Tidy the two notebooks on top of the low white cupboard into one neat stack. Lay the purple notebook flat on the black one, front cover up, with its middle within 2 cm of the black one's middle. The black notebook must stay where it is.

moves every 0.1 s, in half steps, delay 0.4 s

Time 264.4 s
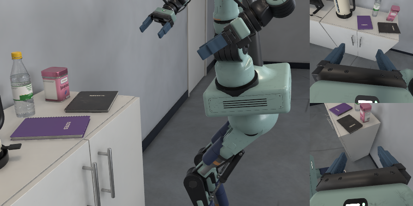C519 R490566662441557443424482562094e586490687 L529555498417556507515511598094e551487554

hold
L489504501496500499500
L474510505489500495500
L448520507481502488500
L426530511472502483500
L411536513464502481500
L404538515462500480500
L404536515461500478500
L402536513461500478500
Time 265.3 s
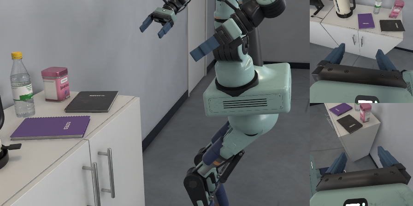C519 R490566662441557443424482562094e586490687 L521559499421561502517520597094e554485561

L402536513461502478500
L402536513463502478500
L402536513462502480500
L402534513462502480500
L415530512465502483500
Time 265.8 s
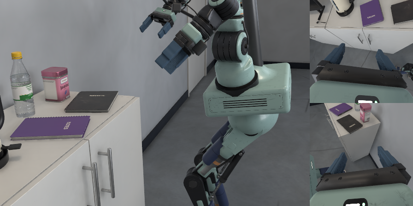C519 R490566662441557443424482562094e586490687 L499567502431571483523544587094e559484571

L433522509472502488500
L450520508482500490500e493506454
L458516506484502491500e496508444
L457516506484502491460e489510445
L435518508480510496460e470516439
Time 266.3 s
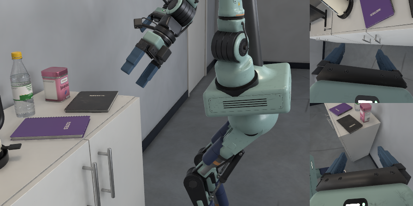C519 R490566662441557443424482562094e586490687 L479574504441572464532562572094e556485565

L412526513479518500467
L392532520476526503500
L380534523475532505500
L376534525475536507500
L375536527475536507500
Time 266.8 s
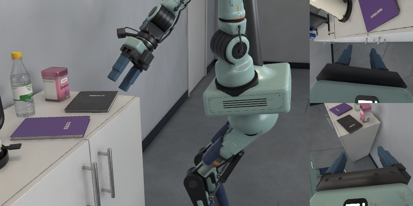C519 R490566662441557443424482562094e586490687 L466579506443570457539569561040e551488553

L382538525477534508500
L389542523479532506500
L412552513484524504500
L438564504491514503500
L464564494496506501500
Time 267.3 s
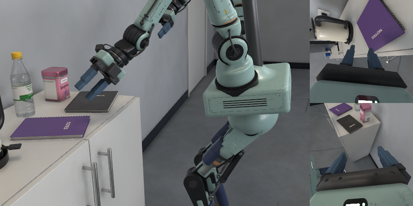C519 R490566662441557443424482562094e586490687 L436588512428558462549581532040e528496548

L479556492
L490534493
L497518497
hold
hold
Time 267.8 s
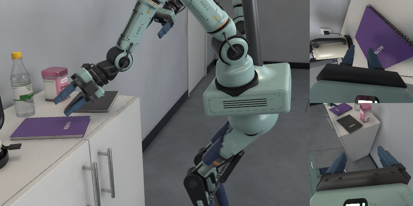C519 R490566662441557443424482562094e586490687 L424599513424555466550584522040e512507547

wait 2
L498502499
L496506499
L497512497
L495514496500502500500
L497514497
L496512499
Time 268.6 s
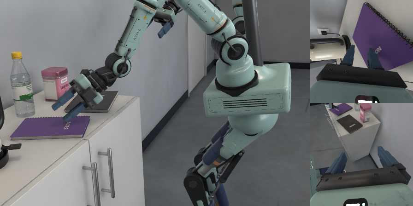C519 R490566662441557443424482562094e586490687 L424602512424555466550584522040e510509546

L500512500
L500512500
L500500500
hold
hold
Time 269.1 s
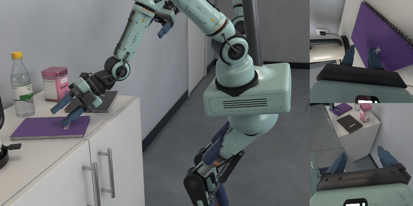C519 R490566662441557443424482562094e586490687 L423605512423555466550584522040e509511545

hold
hold
hold
L514504496
L528508490
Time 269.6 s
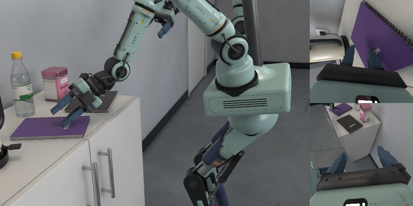C519 R490566662441557443424482562094e586490687 L423605512423555466550584522040e509511545

L551508482
L565508478
L577508473
L579508473
L568508476
L551508482
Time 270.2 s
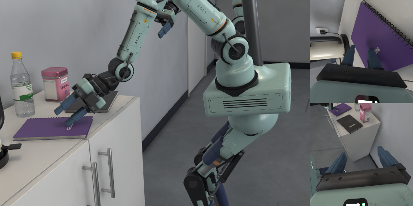C519 R490566662441557443424482562094e586490687 L428605510423554466549584522039e512509543

L531508488
hold
hold
hold
L504498499
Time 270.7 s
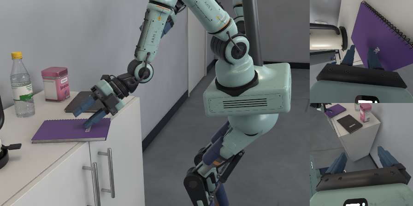C519 R490566662441557443424482562094e586490687 L443605505423554466549584522039e517506541

L504488499500500500500
L508476500499504504500
L515466500497508510500
L533472502495516517500
L549484502495524524500
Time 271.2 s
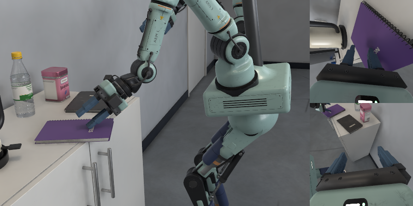C519 R490566662441557443424482562094e586490687 L444604505423554467549584522040e518505541

L561494504494528527500
L565498507495530530500
L566498509495530532500
L567498507493530531500
L561506506493528531500
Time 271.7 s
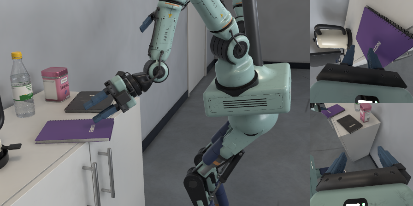C519 R490566662441557443424482562094e586490687 L451599505413542475540591513040e522504538

L553520505495524530500
L532546503497516530500
L516564501498508529500
L506566500499502525500
L502554501499500518500
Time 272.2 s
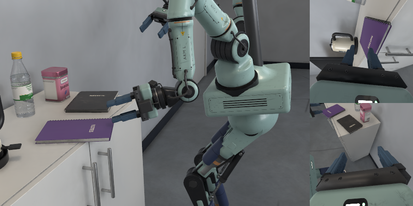C519 R490566662441557443424482562094e586490687 L466601507402517496517599501040e519515526

L502532501
hold
hold
hold
L490500499
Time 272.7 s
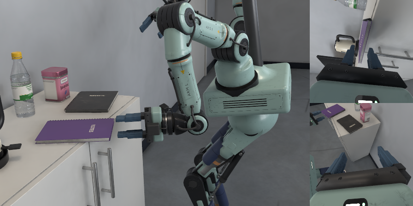C519 R490566662441557443424482562094e586490687 L468612507400502498502600500040e513537515

L477500499
L461500499
L452500498
L454500499
L465500500
L479500500
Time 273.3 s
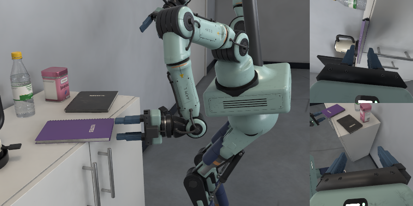C519 R490566662441557443424482562094e586490687 L465612507400502498502600500040e512537516

hold
hold
L500500500500498500460
hold
hold
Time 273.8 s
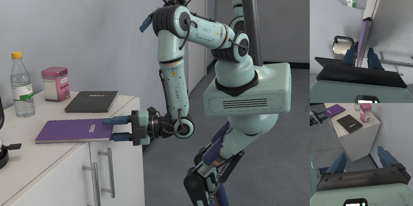C519 R490566662441557443424482562094e586490687 L457612507400502498502600500040e510537518

hold
hold
hold
L500484500501500498500
L500468500500500494500
L494446507501498490500
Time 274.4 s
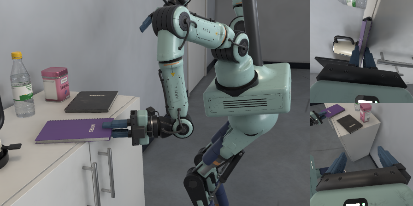C519 R490566662441557443424482562094e586490687 L457612507400502497502600500017e510537518

L486434519502492488500
L471438539502480488500
L459450561501468490500
L452460576502462492500
L456466583502460494500
L472474594501460496500
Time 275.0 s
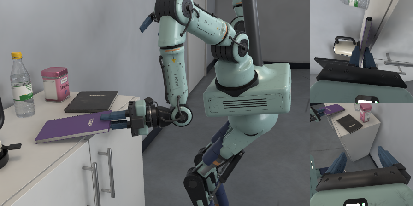C519 R490566662441557443424482562094e586490687 L456603509401510494510600501017e514521525

L489484605501460498500
L505494614502458501500
L513498619501460502500
L515500617499460502500
L512498612498460501500
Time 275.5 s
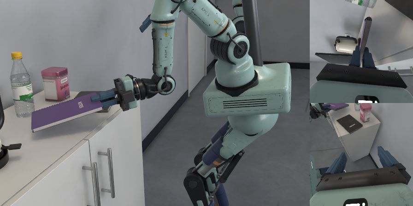C519 R490566662441557443424482562094e586490687 L447595529410517461516598507012e510512541

L506498604499458502500e442544589
L502498599499456504500e451540602
L497500593499456504500e460534611
L496498591498456501500e472532615
L489498586498458501500e481532613
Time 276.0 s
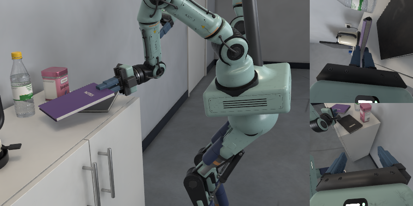C519 R490566662441557443424482562094e586490687 L450595553425518436514598512012e497519557

L483500585499458502500e490536612
L477500583499458502500e494542611
L475500582499458502500e498550610
L474504588497460503500e504564618
L475510591497462503500e508582619
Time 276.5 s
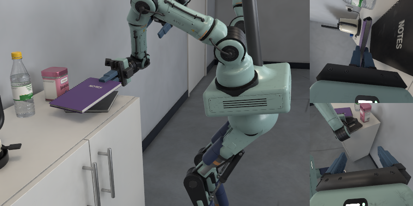C519 R490566662441557444424482562094e586490687 L449595573453518414509598515012e490527582

L477512583497470503500e514586606
L482508566499478502500e513576581
L490504539e509548547
L495500517498496501500e504524522
Le500508506
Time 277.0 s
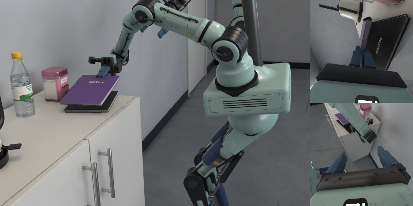C519 R490566662441557443424482562094e586490687 L443597593484517403503598517012e491542608

hold
hold
L502504501498498499500
L503508503e502514513
L503514505e506516516
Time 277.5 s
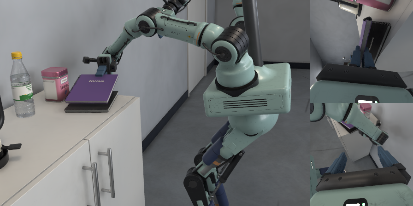C519 R490566662441557443424482562094e586490687 L442598600492517402501598517012e493548614

L501514504498498499527e507516517
L501510502
hold
hold
L500500500502500501500
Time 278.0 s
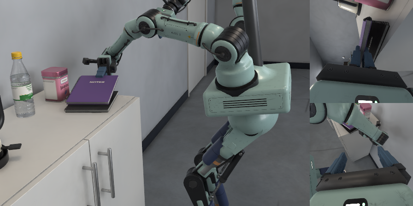C519 R490566662441557443424482562094e586490687 L442600600493518402501598518012e493550615

L500506500511500499500e502484499
L499512498523500499500
L499518496534500498500e501452482
L500520494540500497500
L500522494542500498500
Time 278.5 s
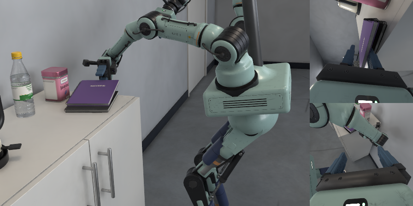C519 R490566662441557443424482562094e586490687 L442601600493518402501598518040e494550616

L501520498542500498500
L502516509534498498500
L502510521523500499500
L504504535513500500500
L503496539
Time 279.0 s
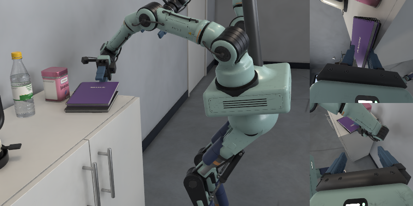C519 R490566662441557443424482562094e586490687 L442606599494547412503588547040e493539609

L504490528
L505484512
L502488492
L500494479
L497498468
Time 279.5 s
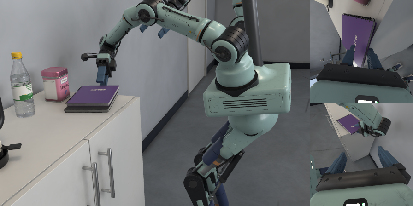C519 R490566662441557443424482562094e586490687 L442607605494556417504583556039e494537609

L497500461
L497500461
L498500466
hold
hold
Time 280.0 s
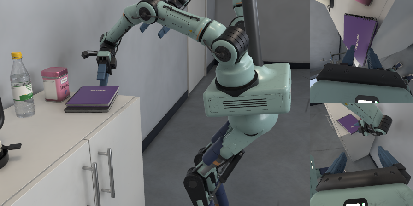C519 R490566662441557443424482562094e586490687 L443605602494556417504583556040e494534606

hold
hold
L500494506
L500484513
L501466525
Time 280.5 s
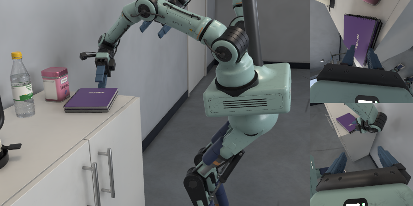C519 R490566662441557443424482562094e586490687 L442605597494556417504583556040e493532603

L502446534500500500540
L503424540500500500540
L502412542500500500533
L502420536
L502438528
L502466515
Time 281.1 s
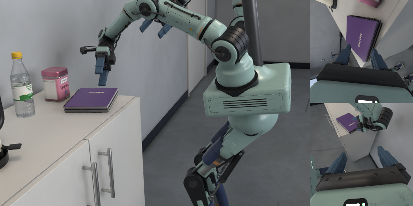C519 R490566662441557443424482562094e586490687 L443594604494556417504583556092e495530605

hold
hold
hold
hold
hold
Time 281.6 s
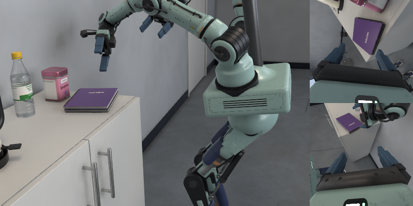C519 R490566662441557443424482562094e586490687 L443584608494556417504583556094e498528608

hold
hold
hold
hold
hold
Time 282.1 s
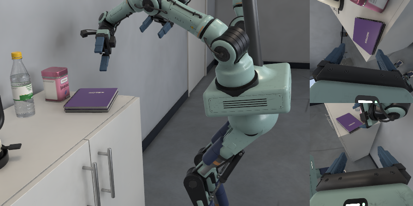C519 R490566662441557443424482562094e586490687 L443584608494556417504583556094e498528608

hold
hold
hold
hold
hold
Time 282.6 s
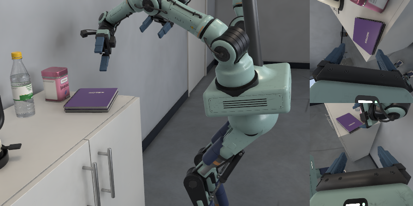C519 R490566662441557443424482562094e586490687 L443584608494556417504583556094e498528608

done
